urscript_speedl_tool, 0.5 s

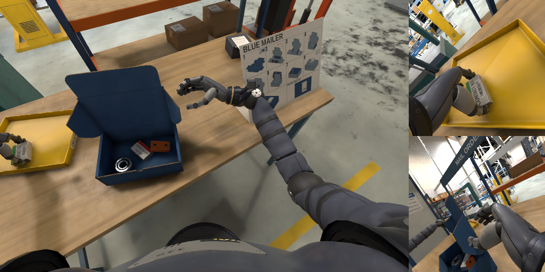R -60 411 410, -87 19 -46, -49 -36 79, 45, tips 15 17 124, 21 77 125, 4 77 125, -12 77 121, -27 80 109. L -672 586 303, 0 100 -1, 44 -1 -90, 80, tips 18 -5 125, 21 -100 125, 3 -99 126, -10 -40 66, -22 -39 59. Base. Head -5 57. Camera 1428, 0 84 54, 100 0 0

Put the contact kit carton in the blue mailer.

speedl(in_tool([0.000, 0.000, 0.000, 0.00, 0.00, 0.00]), a=5) # right
rq_move(136) # right
set_thumb([0.000, 0.000, 0.000]) # right
set_index([0.000, 0.000, 0.000]) # right
set_middle([0.000, 0.000, 0.000]) # right
set_ring([0.000, 0.000, 0.000]) # right
set_little([0.000, 0.000, 0.000]) # right
speedl(in_tool([0.078, 0.097, -0.108, 0.01, 0.02, 0.42]), a=5) # left
rq_move(82) # left
set_thumb([0.000, 0.000, 0.000]) # left
set_index([0.000, 0.000, 0.000]) # left
set_middle([0.000, 0.000, 0.000]) # left
set_ring([0.000, 0.000, 0.000]) # left
set_little([0.000, 0.000, 0.000]) # left
set_base([0.000, 0.000, 0.000])
set_head([0.00, 0.00])
